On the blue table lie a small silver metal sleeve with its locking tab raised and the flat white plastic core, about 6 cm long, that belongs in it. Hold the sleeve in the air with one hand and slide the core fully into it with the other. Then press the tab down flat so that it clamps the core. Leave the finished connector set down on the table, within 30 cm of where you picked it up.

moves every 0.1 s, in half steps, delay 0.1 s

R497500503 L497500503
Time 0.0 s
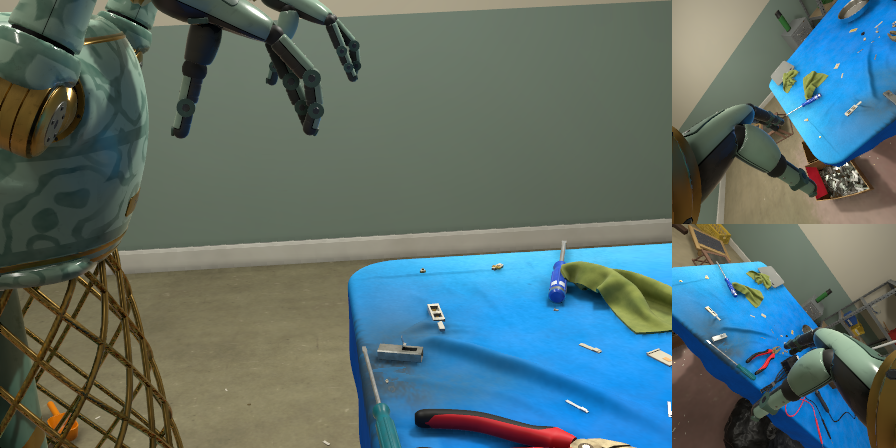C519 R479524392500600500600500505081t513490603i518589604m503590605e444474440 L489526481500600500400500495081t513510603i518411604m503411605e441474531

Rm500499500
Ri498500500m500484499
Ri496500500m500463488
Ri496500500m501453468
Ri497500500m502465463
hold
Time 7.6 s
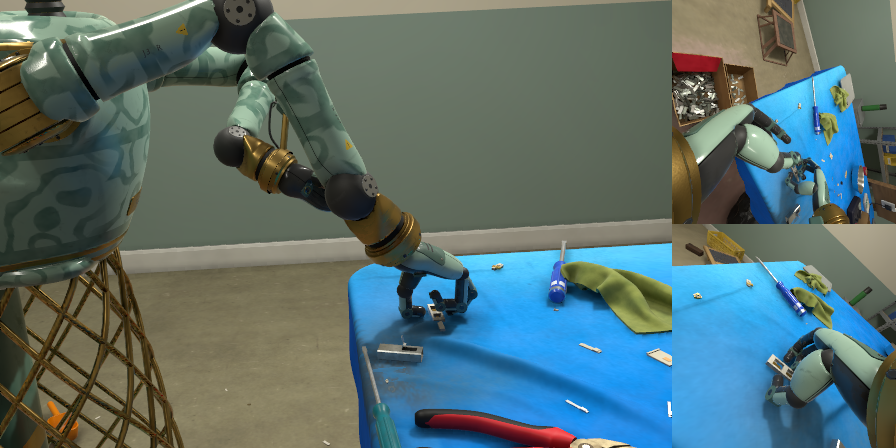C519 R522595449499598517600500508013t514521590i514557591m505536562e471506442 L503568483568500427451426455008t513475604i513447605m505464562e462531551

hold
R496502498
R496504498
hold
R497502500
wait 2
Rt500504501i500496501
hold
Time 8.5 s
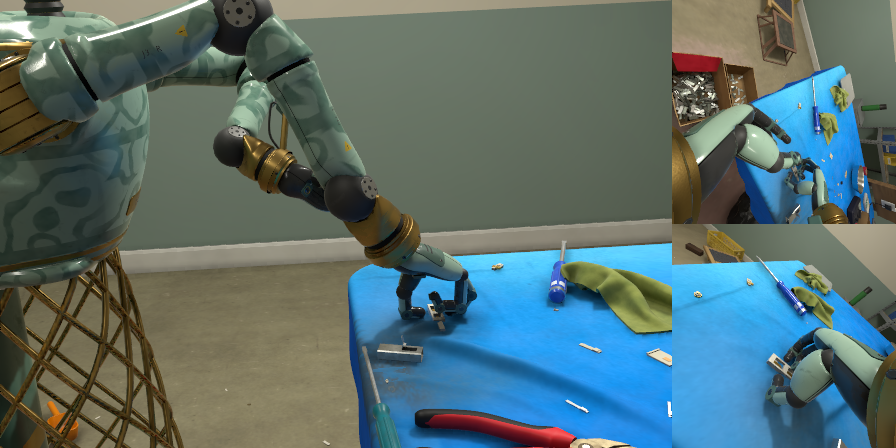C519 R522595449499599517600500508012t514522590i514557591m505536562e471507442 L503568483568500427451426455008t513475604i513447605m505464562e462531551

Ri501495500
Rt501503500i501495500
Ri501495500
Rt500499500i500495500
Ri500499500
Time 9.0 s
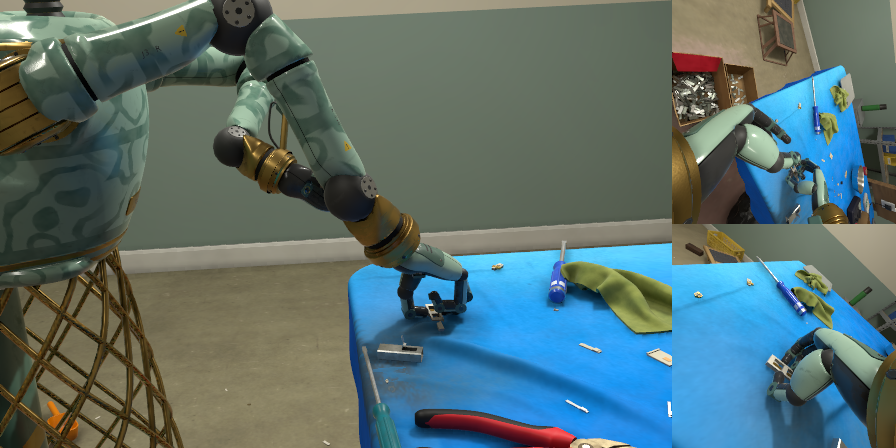C519 R522595449499599517600500508005t515526590i515550592m505536562e471507442 L503568483568500427451426455008t513475604i513447605m505464562e462531551

Rt500501499i500498499m500500499
Rt500503499m500500497
Rt500504499i500497499
Rm500500497
Ri501496499m500500497
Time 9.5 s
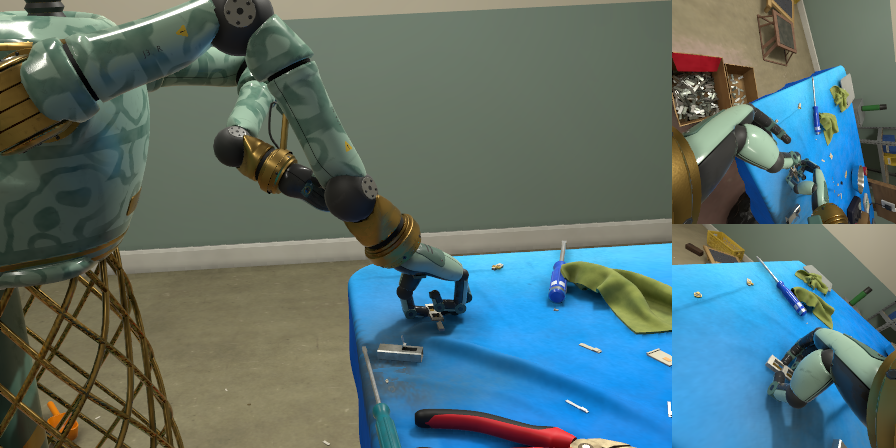C519 R522595449499599517600500508004t515526590i515549591m505536560e471507442 L503568483568500427451425455008t513475604i513447605m505464562e462531551

hold
Rm500500497
hold
hold
R497498500t500504499m500501498
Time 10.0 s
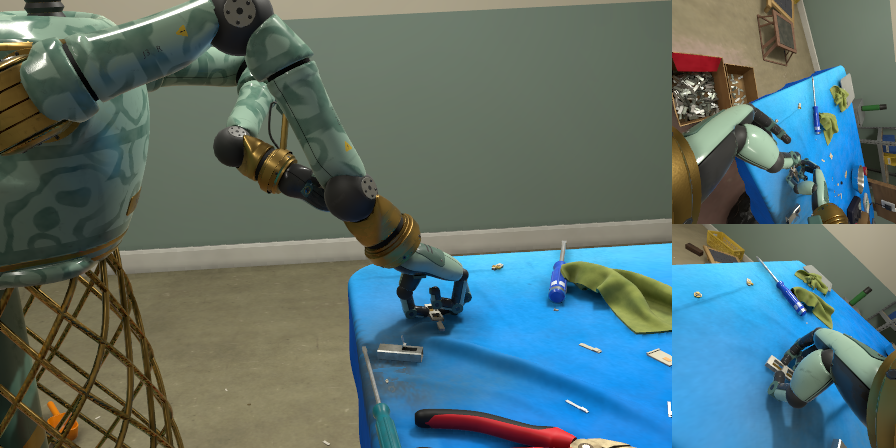C519 R522595449499599517600500508004t515526590i516548592m505536555e471507442 L503568483568500427451426455008t513475604i513447605m505464562e462531551

R497490500
R497480500
R497470500500502500500t501502499i500497498
R497466500503508500500m500500502
R499470499507516502500
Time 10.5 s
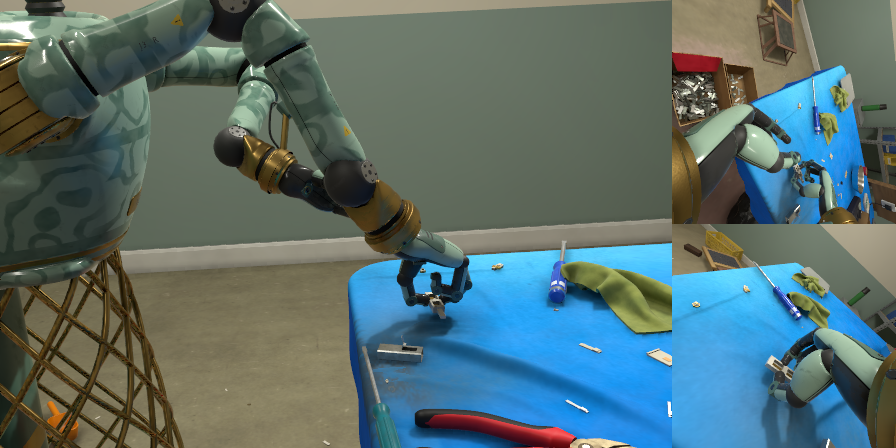C519 R523589449499598518600500505004t515526590i515548592m505537554e469501441 L503568483568500427451426455008t513475604i513447605m505464562e462531551

R501478499510524505500i500498499m500500502
R501486499511530506500
R503488497512532505500
R503490497512534505500
R501490499512534505500
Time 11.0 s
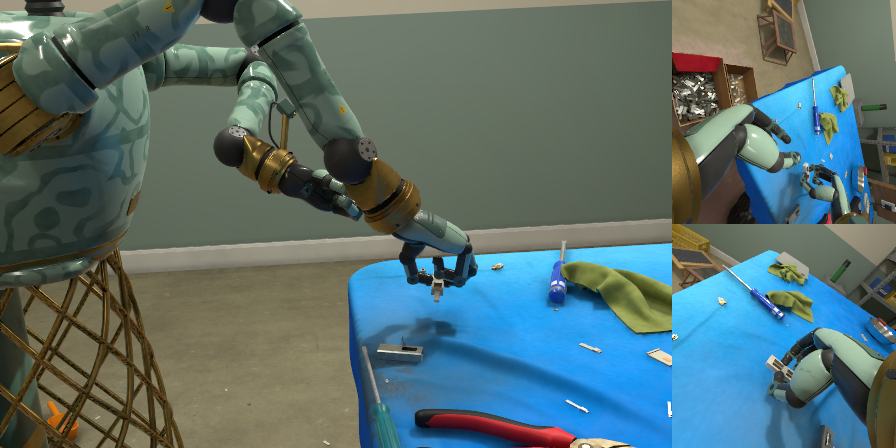C519 R524585449500596527598505481004t515526590i515549592m505537556e468498441 L503568483568500427451425455008t513475604i513447605m505464562e462531551

R503490500512534505500
R501490499512534505500
R503490497514534506500
R503490497514534506500
R503490497512534505500
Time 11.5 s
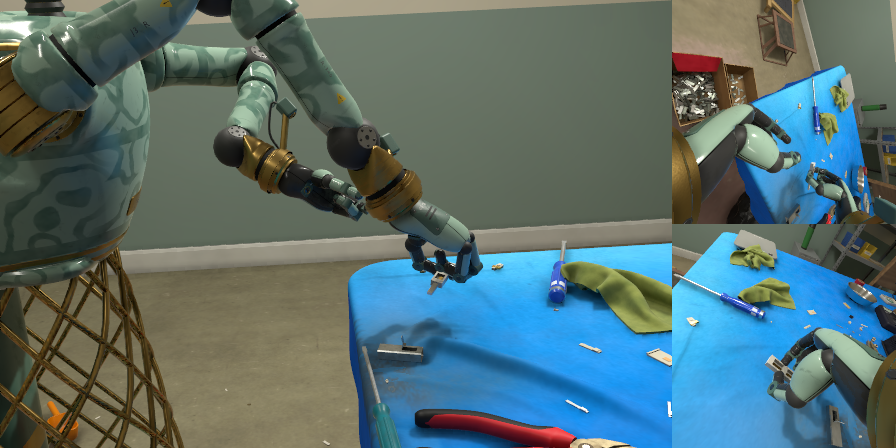C519 R526582449506592539584516449004t515526590i515549592m505537556e467496442 L503568483568500427451425455008t513475604i513447605m505464562e462531551

R503490500512534505500
R503490500512534505500
R501490499512534505500
R501492499512534505500
R501492499512534505500
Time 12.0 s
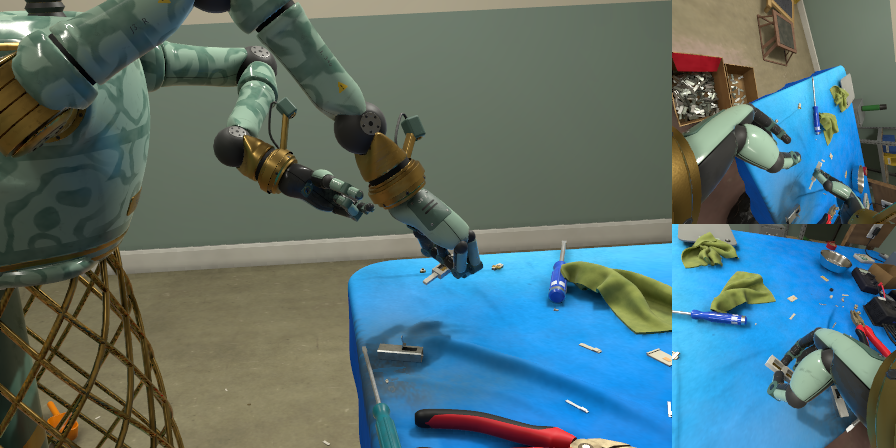C519 R527579449516587546563527427004t515526590i515549592m505537556e466496444 L503568483568500427451425455008t513475604i513447605m505464562e462531551

R501490499512534505500
R501490499512534505500
R501490499512534505500
R503492497512534505500
R504492499512534505500
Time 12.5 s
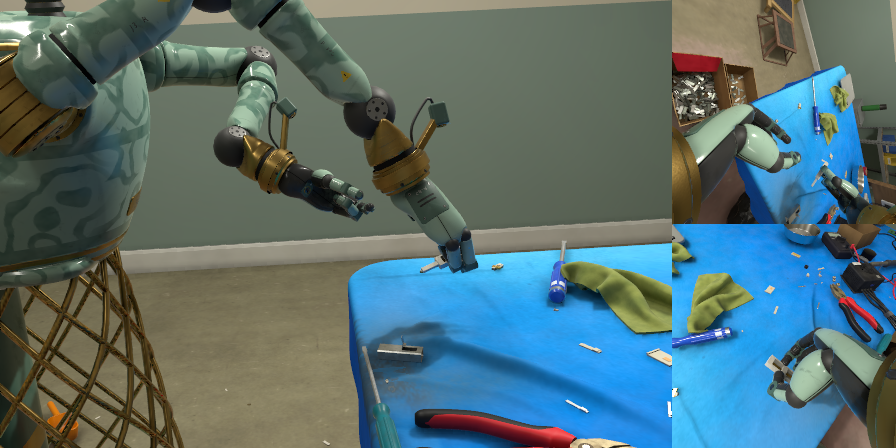C519 R529577449526583549538538415004t515526590i515549592m505537556e465496446 L503568483568500427451425455008t513475604i513447605m505464562e462531551

R503490500512534505500
R500490500512534505500e504508496
R501490499512534505500e509508489
R501492499514534506500e510510491
R501492499514534506500e509510489
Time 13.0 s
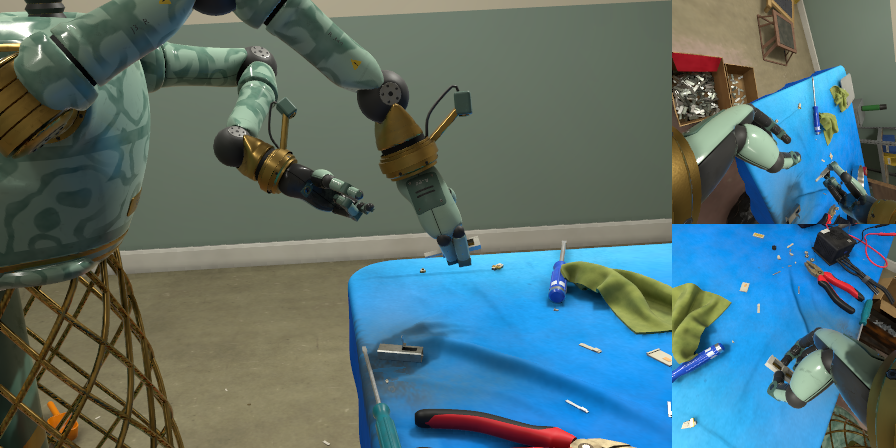C519 R531574450539579548503551414004t515526590i515549592m505537556e465497446 L503568483568500427451426455008t513475604i513447605m505464562e462531551

R501490499512534505500e510512491
R503490500512534505500e507512493
R503492500514534504500
R501492499514534504500
R500490500512534505500 L502500493
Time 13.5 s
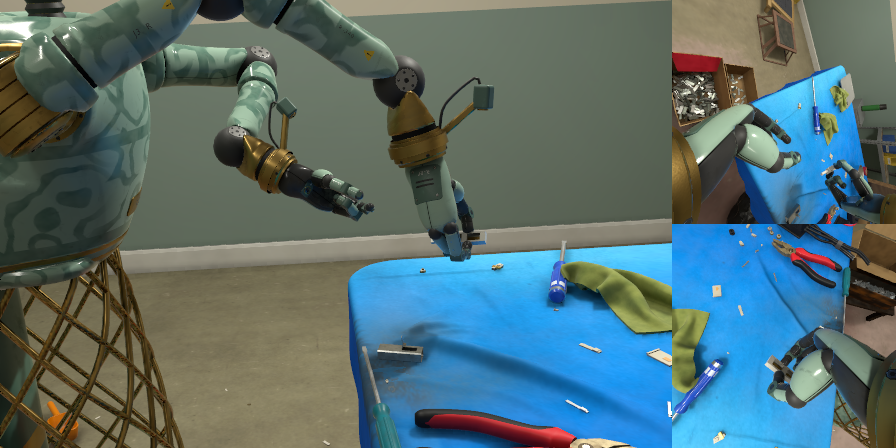C519 R532572450551575543474561425004t515526590i515549592m505537556e467498445 L503568483568500427451425455008t513475604i513447605m505464562e462531551

R501490501512534505500t499502500m500500501 L509500486
R503492500512534505500 L521500473
R501492501514532506500 L538500458
R496492504512528505500 L547498447
R490494509508522503500 L550498445
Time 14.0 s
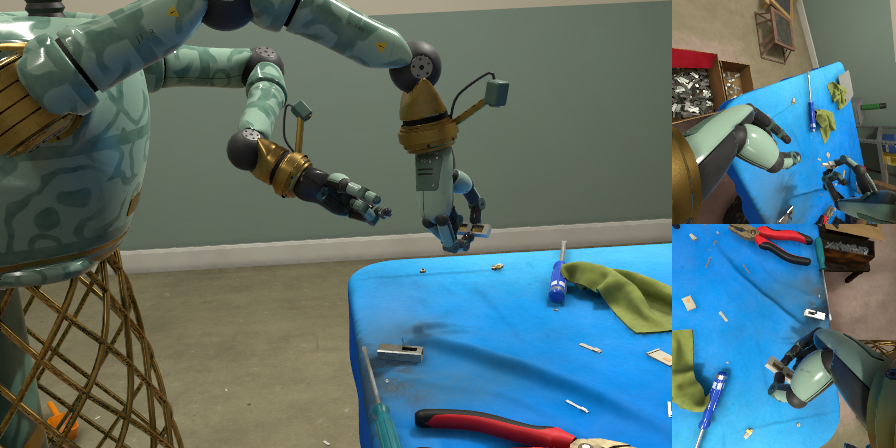C519 R534569450559573534450566444005t514526591i515549592m505537557e468500445 L511568474568500427451426455008t513475604i513447605m505464562e466530542

R485496513504514502500 L541498453
R484498512503506500500 L526498469
R487498509 L512498484
L503498495
hold
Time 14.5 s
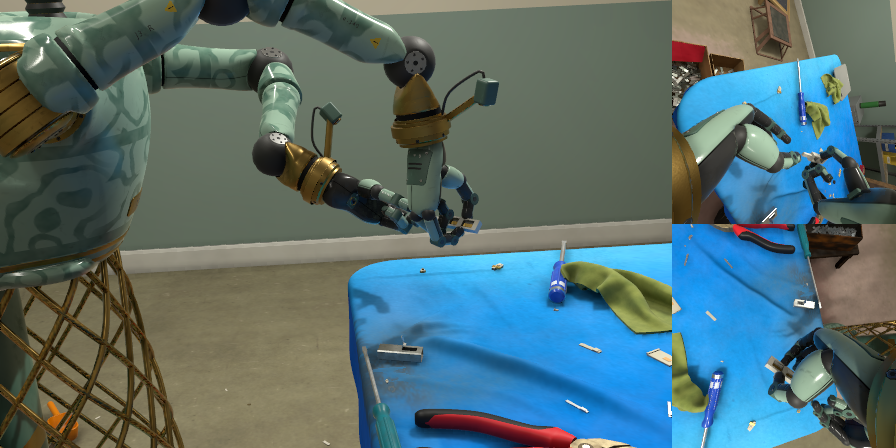C519 R531569453560573532446567449005t514526591i515549592m505537557e466499446 L518567467568500427451426455008t513475604i513447605m505464562e469530535

hold
hold
hold
L503502492500498497500
R494500500500502500500 L508502485500496494500
L511502482500496494500
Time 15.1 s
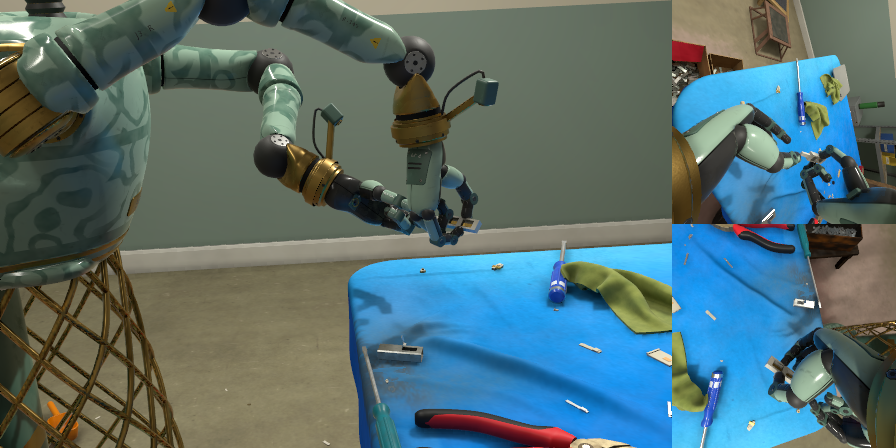C519 R531569453560573532446567449005t514526591i515549592m505537557e467499447 L519568465569499428450427454008t513475604i513447605m505464562e470531532

R496500498 L509502484499496496500
L505502490
hold
hold
hold
hold
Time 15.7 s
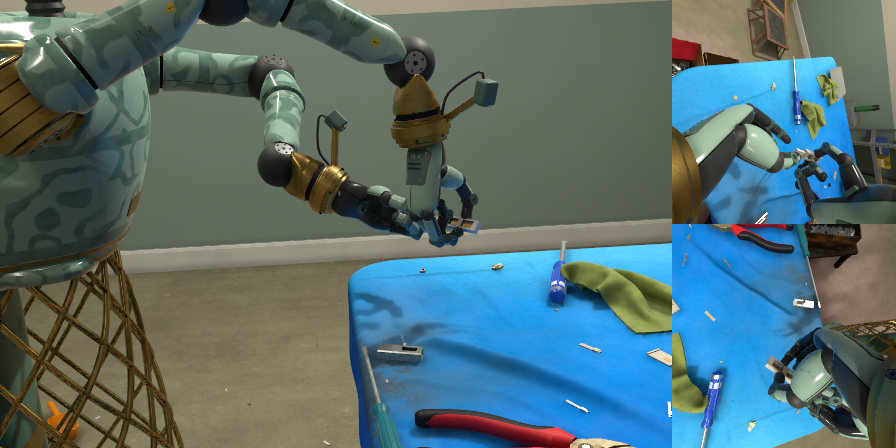C519 R531569453560573532445567450005t514526591i515549592m505537557e467499447 L521568463570497429450427453008t513475604i513447605m505464562e470532530

hold
hold
L499500501
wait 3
L499498499
Rt501503499 L502498493
L506498489
L508498488
L506498489
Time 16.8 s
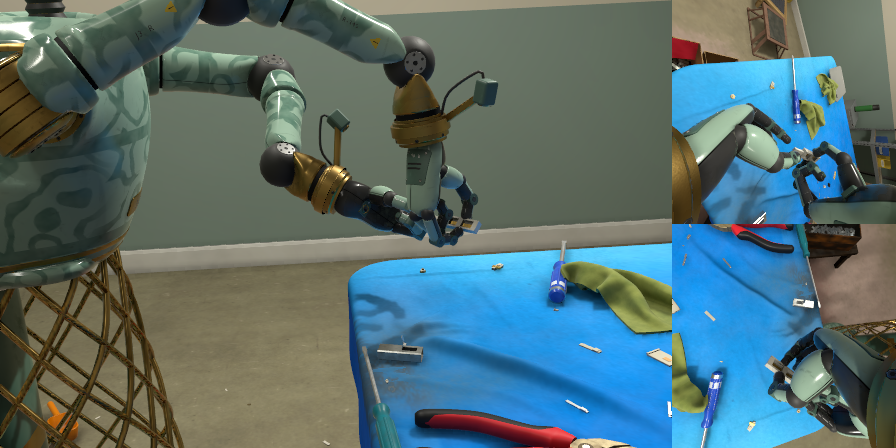C519 R531569453560573532445567450004t514526591i515549592m505537557e467499447 L523568462570497429450427453008t513475604i513447605m505464562e470532528

L506498492
hold
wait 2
Lt500495500i500504500
L497500500
Li501504500m500500501
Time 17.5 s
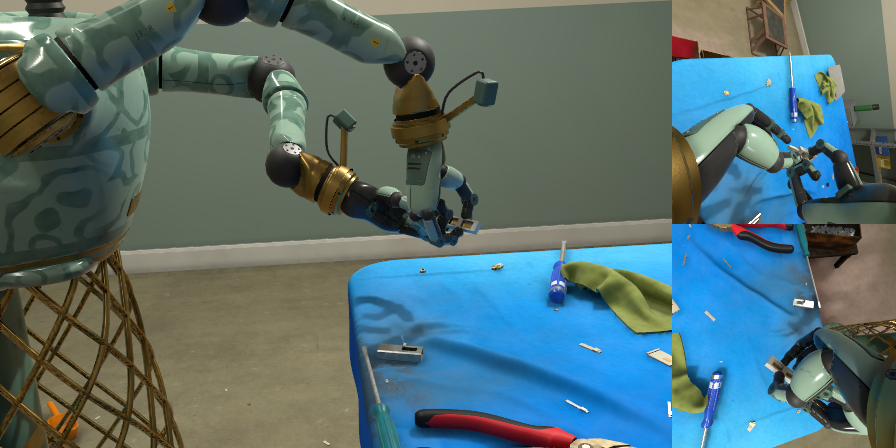C519 R531569453560573532445567450004t514526591i515549592m505537557e467499447 L524568460570497429450427453006t513474604i513447605m505464562e470532527

Lt500496500i501504500
Lt500496500i501504500
Lt500496500i500504500
Lt500496500i500504500
Lt500499500
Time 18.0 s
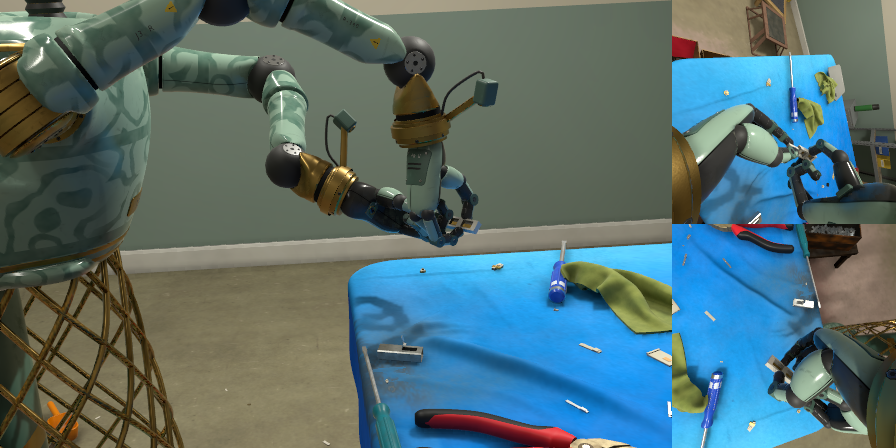C519 R531569453560573532445567450004t514526591i515549592m505537557e467499447 L524568460570497429450427453000t513468605i514453606m505464563e470532526

Lt500497499i501504499m500500499
Lt500495498i501505498m500500497
Lt500493498i501506498
Lm500500497
Lm500500497
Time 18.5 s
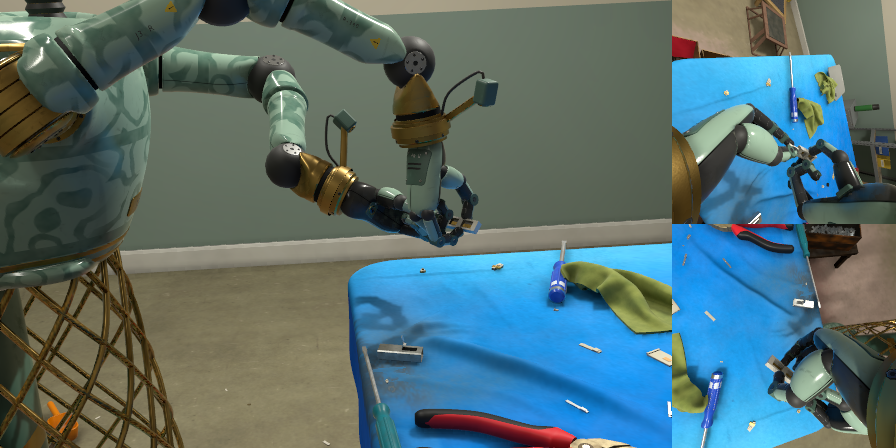C519 R531569453560573532445567450004t515526591i515549592m505537557e467499447 L524568460570497429450427453000t513467604i514455606m505464560e470532526

hold
hold
Rt500501499i500499499 Lm500500498
Rt500499500i500499500
Rt500498500i500501500
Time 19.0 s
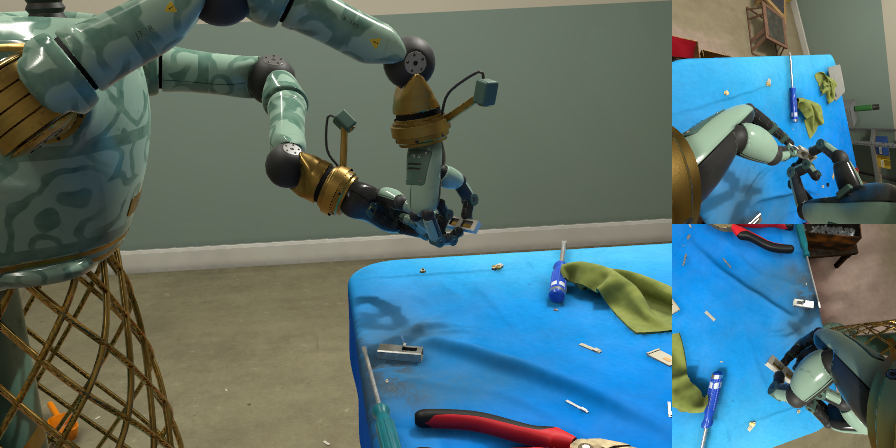C519 R531569453560573532445567450004t515526590i515549592m505537557e467499447 L524568460570497429450427453000t513467604i514455606m505464557e470532527

Rt500497500i500503500
Rt500496500i500504500
Rt499494500i499509500m500500501
Rt500497500m500499503
Rt500499500m500499504
